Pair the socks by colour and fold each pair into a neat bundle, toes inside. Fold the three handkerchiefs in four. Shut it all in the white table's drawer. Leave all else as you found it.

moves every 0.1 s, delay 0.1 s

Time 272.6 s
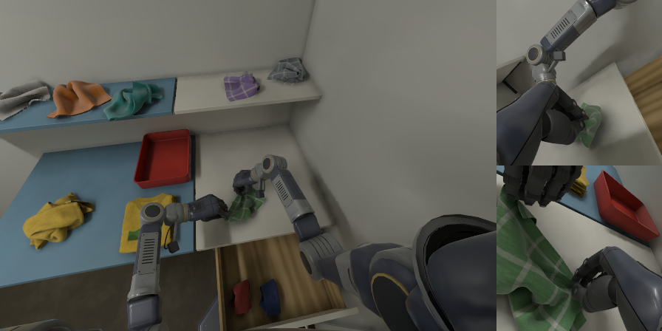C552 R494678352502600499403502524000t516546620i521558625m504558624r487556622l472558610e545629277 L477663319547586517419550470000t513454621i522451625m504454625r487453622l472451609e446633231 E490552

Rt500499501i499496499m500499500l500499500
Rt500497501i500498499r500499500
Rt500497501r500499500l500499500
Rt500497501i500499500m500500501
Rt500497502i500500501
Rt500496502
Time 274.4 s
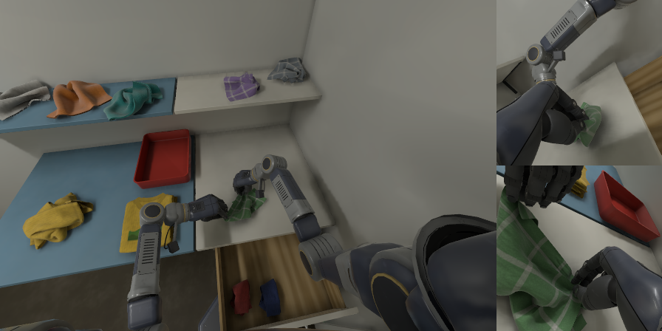C552 R494678352502600499403502524000t513545622i521555625m503556625r487551622l472553610e545629277 L477663320547586517419550470000t513454621i522451625m504454625r487453622l472451609e446633232 E490552

R502496500500501500500
R502491500501503500500
R502486500501504500500
R502483500501504500500
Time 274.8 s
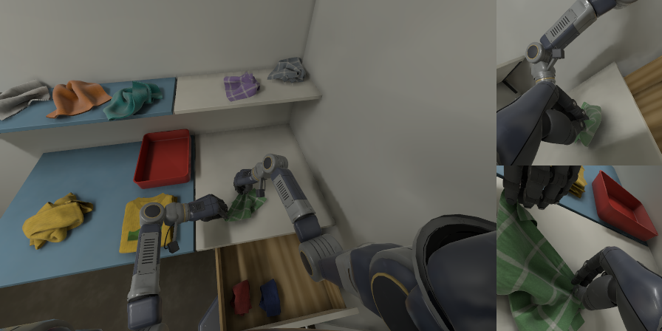C552 R495676352502600499404502526000t513545622i520555625m503556625r487550622l472553610e545629276 L477663319547586517419550470000t513454621i522451625m504454625r487453622l472451609e446633231 E490552

R502482501501504500500
R502483501500504500500
R503483501500504501500
R502485501500504501500
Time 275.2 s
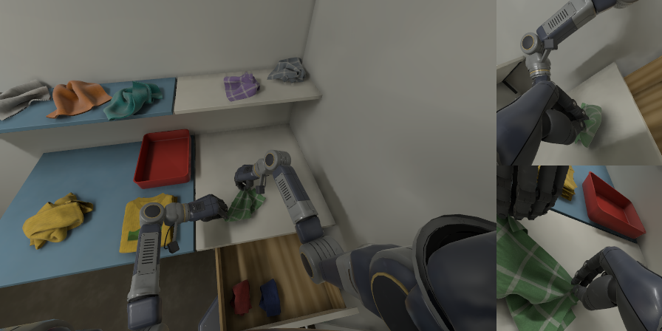C552 R496669353502600500405502532000t513545622i520555625m503556625r487550622l472553610e546629275 L477663319547586517419550470000t513454621i522451625m504454625r487453622l472451609e446633231 E490552

R501488500500503500500
R500492500501502500500
hold
hold
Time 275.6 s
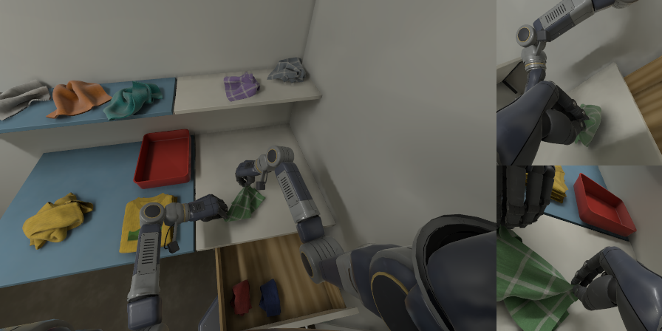C552 R497664354501600500407501536000t513545622i520555625m503556625r487550622l472553610e546629275 L477663319547586517419550470000t513454621i522451625m504454625r487453622l472451609e446633231 E490552

hold
R501493499499502500500 L498494501499497501500
R503486500499505501500 L497487503497494501500
R505480500498507501500 L497481504496492501500
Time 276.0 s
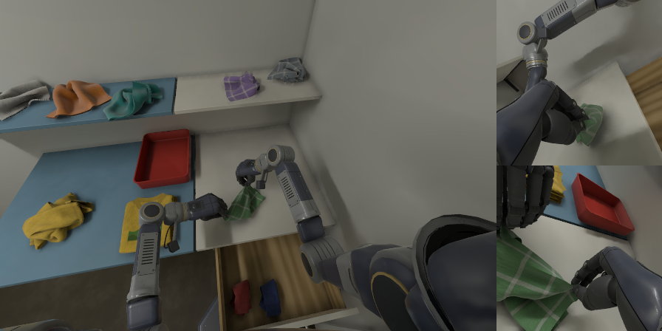C552 R497661354500600499408500539000t513545622i520555625m503556625r487550622l472553610e546629275 L477661320546587517419549467000t513454621i522451625m504454625r487453622l472451609e446633231 E490552

R507477501498509501500 L496477506496491502500
R508473502498510502500 L495474508495489503500
R508472502497510502500 L495473509494488503500
R507473503496511502500 L496473510494487503500
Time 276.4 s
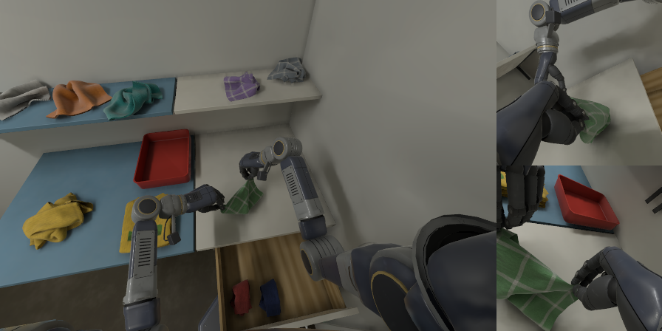C552 R500652354498600497413499550000t513545622i520555625m503556625r487550622l472553610e546629276 L475652323541590517423544454000t513454621i522451625m504453625r487453622l472451609e446633231 E490552

R507474503497511502500 L496474511494487503500
R508475503497511502500 L496476511494487503500
R507476503497511502500 L496477511493487503500
R507478504497511502500 L497479512494488502500
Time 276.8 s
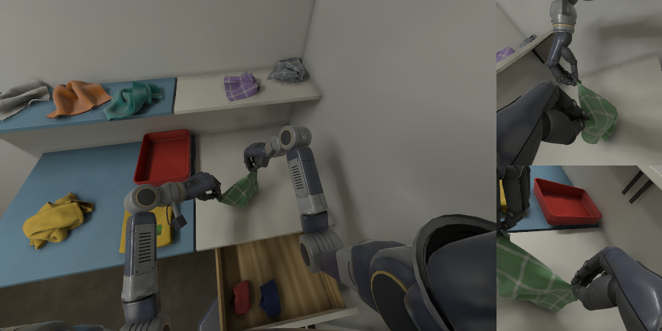C552 R504639356493599492424500565000t513545622i520555625m503556625r487550622l472553610e545627280 L473639329532593515433534433000t513453621i522451625m504453625r487453622l472451609e445633235 E490552

R507481504497511501500 L497481513494487502500
R506482504498511502500 L497482513494487501500
R506483503499510502500 L497483513495486499500
R506483504499510502500 L497483514495486498500
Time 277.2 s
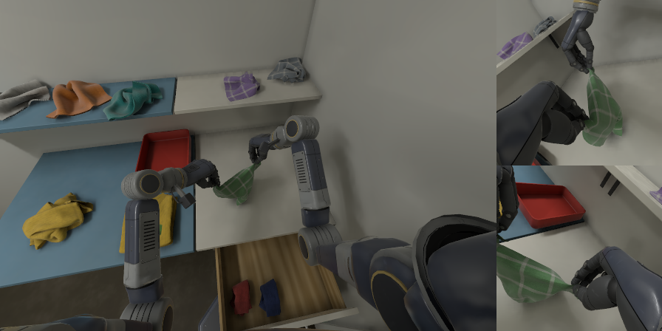C552 R507631358488599490436500577000t513545622i520555625m503556625r487550622l472553610e545626283 L472631335527595512447525419000t513453621i522451625m504453625r487453622l472451609e444632244 E490552

R506483504499510502500 L497483514495486498500
R506484505499510502500 L498484515494486499500
R505484506499509502500 L498485516494486499500
R505485506499509502500 L498486516495486499500
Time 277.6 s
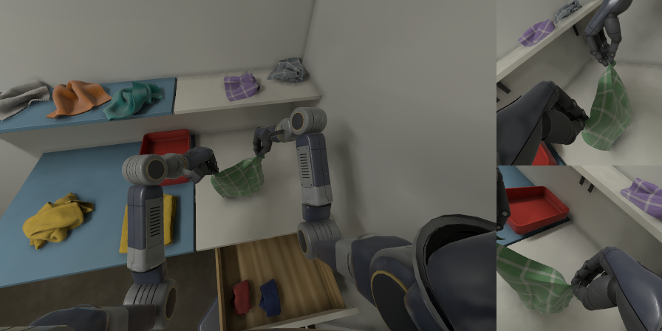C552 R510624361483598491449499586000t513545622i520555625m503556625r487550622l472553610e544624286 L471624342527596510467519408000t513453621i522451625m504453625r487453622l472451609e444631253 E490552

R505487506499510501500 L498487516495486499500
R505487507499510502500l500499500 L498487517495486499500
R505488507499510502500 L498487518495486499500
R504489507499510502500 L499489518495486499500
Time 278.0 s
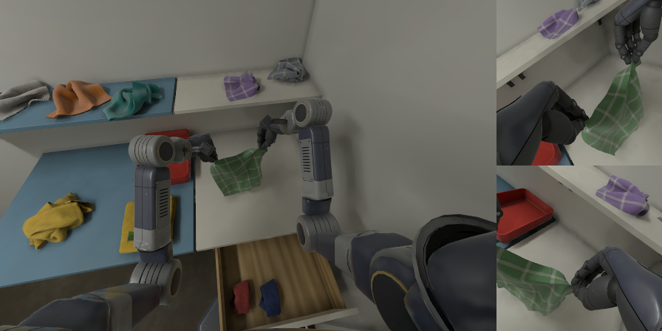C552 R512618364479597492461500592000t513545622i520555625m503556625r487550622l472553610e544622290 L471618349527596508485512402000t513453621i522451625m504453625r487453622l472451609e446627264 E490552

R504490507499510502500 L499490519495486499500
R504491507500509502500 L499491518495487499500
R503493507500508501500 L500493516496488499500
R502495505499507501500 L499495512497490499500
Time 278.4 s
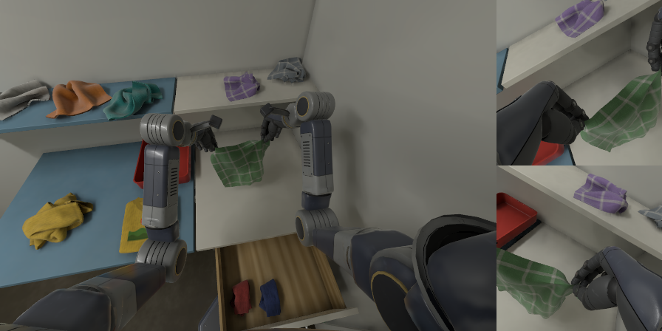C552 R515614368475597494476500597000t513545622i520555625m503556625r487550622l472552610e543620293 L471614359527596505509503400000t513453621i522451625m504453625r487453622l472451609e448621274 E490552

R501497504500505501500 L499496509498493499500
L499498504
R499499499500501500500 L499499500500499500500
hold
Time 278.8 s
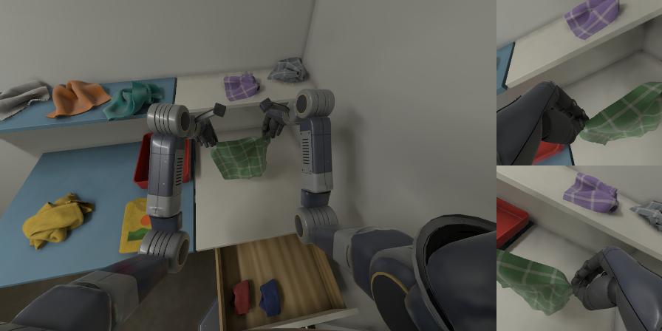C552 R515613370473596495482500598000t513545622i520555625m503556625r487550622l472552610e542619294 L471612362527596505517500401000t513453621i522451625m504453625r487453622l472451609e450618278 E490552

hold
hold
hold
hold
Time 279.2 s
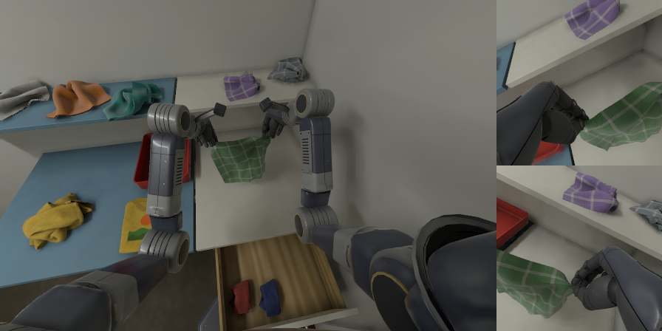C552 R515613370473596495483500598000t513545622i520555625m503556625r487550622l472552610e542619294 L471612362527596505517500402000t513453621i522451625m504453625r487453622l472451609e450618278 E490552

hold
hold
hold
hold
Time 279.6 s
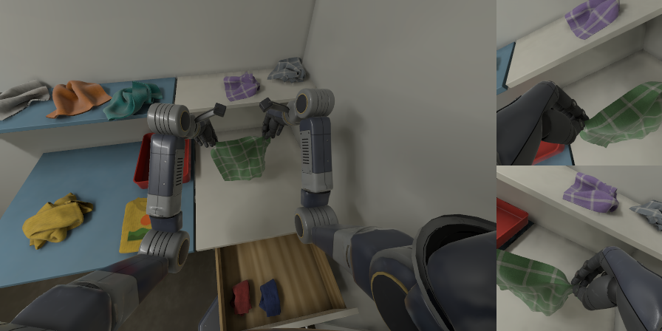C552 R515613370473596495483500598000t513545622i520555625m503556625r487550622l472552610e542619294 L471612362527596505517500402000t513453621i522451625m504453625r487453622l472451609e450618278 E490552

hold
hold
hold
hold
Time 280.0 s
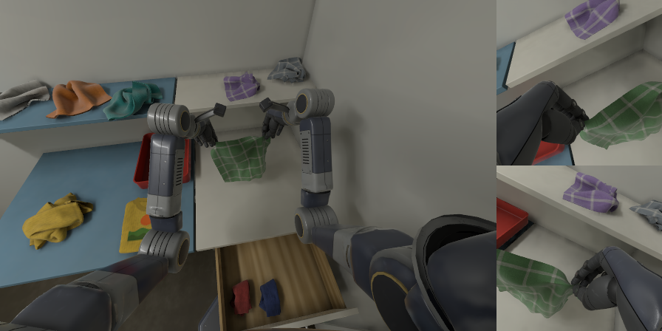C552 R515613370473596495483500598000t513545622i520555625m503556625r487550622l472552610e542619294 L471612362527596505517500402000t513453621i522451625m504453625r487453622l472451609e450618278 E490552

hold
R499505501 L498502501
R499511503 L497505504
R499517505 L497508505
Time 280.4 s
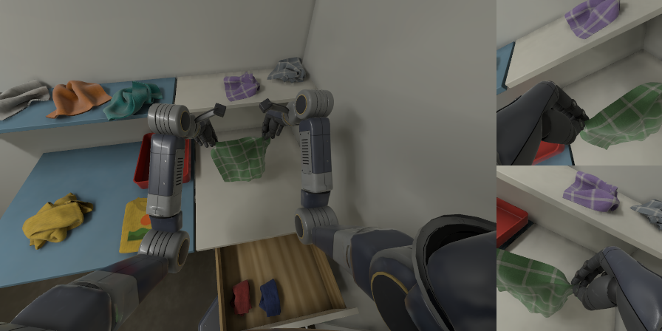C552 R515613371473596495483500598000t513545622i520555625m503556625r487550622l472552610e542620294 L471613363527596505517500402000t513453621i522451625m504453625r487453622l472451609e450618278 E490552

R499520505 L497509505
R500522504 L497511503
R500523503 L497512502
R500523501 L497514500
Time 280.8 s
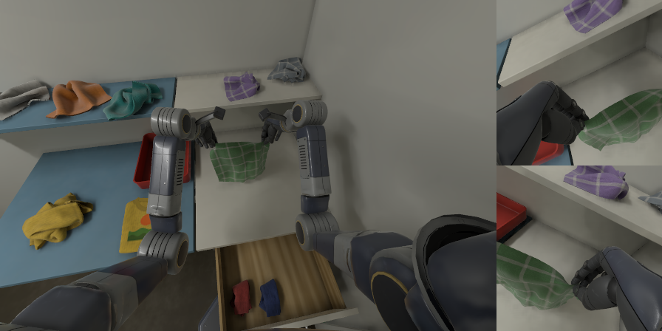C552 R515622373473596495483500598000t513545622i520555625m503556625r487550622l472552610e543622290 L470617365527596505517500402000t513453621i522451625m504453625r487453622l472451609e449618277 E490552

R500521499 L498515498
R500520495 L500515495
R500519491 L501516491
R501518487 L502517486
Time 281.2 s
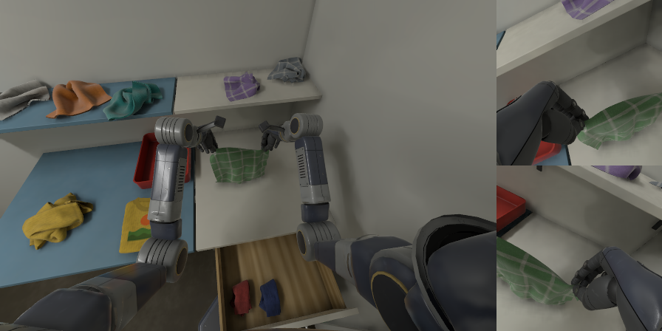C552 R516633373473596495483500598000t513545622i520555625m503556625r487550622l472552610e544625285 L469624365527596505517500402000t513453621i522451625m504453625r487453622l472451609e449621274 E490552

R502517483 L502518482
R502517481 L503518479
R502517479 L503519477
R503516479 L503519476
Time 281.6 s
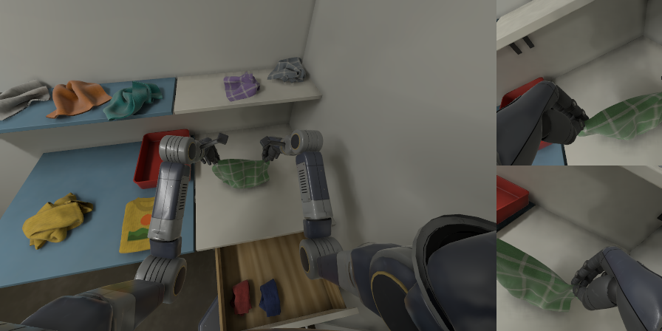C552 R517641366473596495483500598000t513545622i520555625m503556625r487550622l472552610e545629276 L471632357527596505517500402000t513453621i522451625m504453625r487453622l472451609e448626265 E490552

R503516479 L503519476
R503516480 L503518477
R503516480 L503518479
R502516482 L503518480
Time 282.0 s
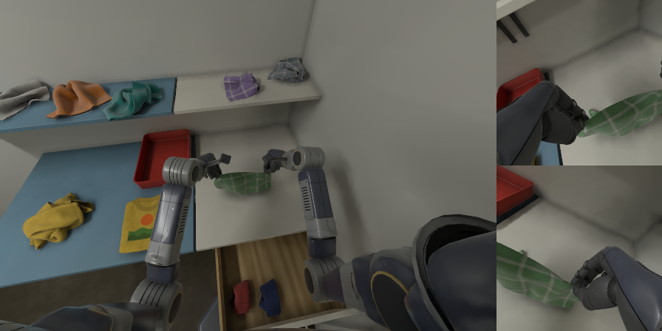C552 R518648358473596495483500598000t513545622i520555625m503556625r487550622l472552610e546632265 L472640349527596505518500402000t513453621i522451625m504453625r487453622l472451609e447631253 E490552

R502516483 L503517480
R502515482 L503516480
R502516482 L502516480
R502515482 L502517480
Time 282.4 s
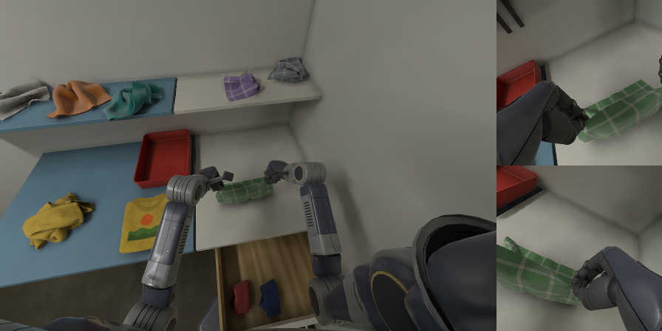C552 R520656350473596495483500598000t513545622i520555625m503556625r487550622l472552610e548633255 L474648339527596505517500402000t513453621i522451625m504453625r487453622l472451609e446633242 E490552

R502515482 L503517480
R503515483 L503516480
R503515483 L503516480
R502513483 L503515481
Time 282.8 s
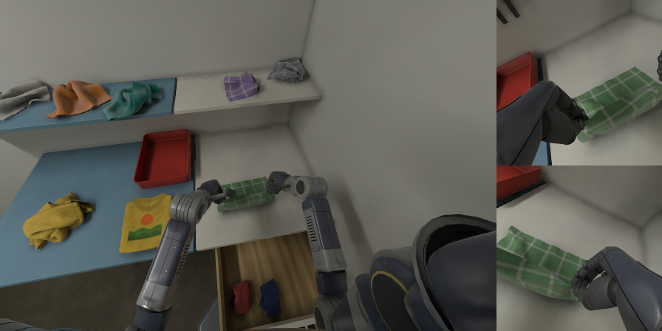C552 R521662344473596495483500598000t513545622i520555625m503556625r487550622l472552610e549633245 L475655332527596505517500402000t513453621i522451625m504453625r487453622l472451609e444633231 E490552

R502511484 L502513483
R501510487 L501510486
R500508491 L501508489
R500504495
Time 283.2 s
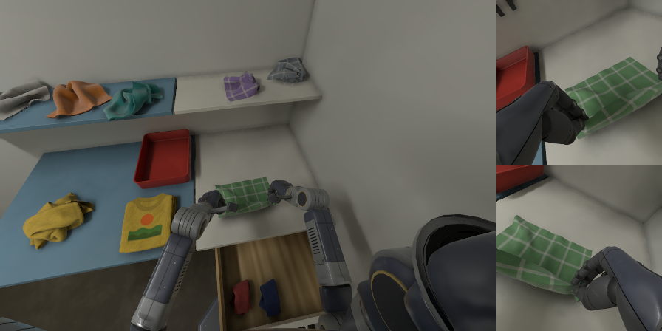C552 R522667337473596495483500599000t513545622i520555625m503556625r487550622l472552610e550632238 L477661324527596505517500402000t513453621i522451625m504453625r487453622l472451609e442633223 E490552

L500501498
hold
R499499499 L499500498
hold
hold
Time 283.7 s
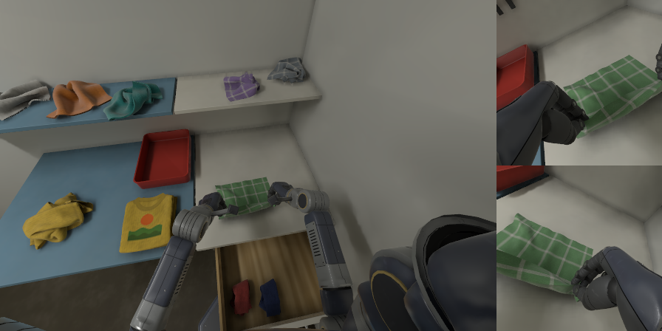C552 R522668336473596495483500598000t513545622i520555625m503556625r487550622l472552610e550632236 L477662323527596505517500402000t513453621i522451625m504453625r487453622l472451609e442632222 E490552

hold
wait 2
R498498501 L498500504
R498497505 L497500509500499500500
R498498508500499499500 L496500514
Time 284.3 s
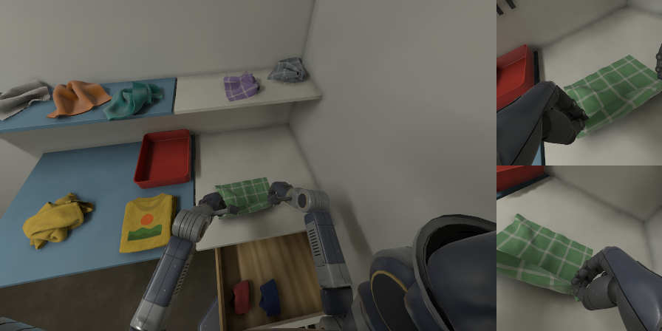C552 R522668337473596495483500598000t513545622i520555625m503556625r487550622l472552610e550632237 L477662324527596505517500402000t513453621i522451625m504453625r487453622l472451609e442632222 E490552

R497498510 L496500517500499501500
R497497511500499499500 L496500519
R497497512 L495500520500499501500
R497498512501499499500 L494500520
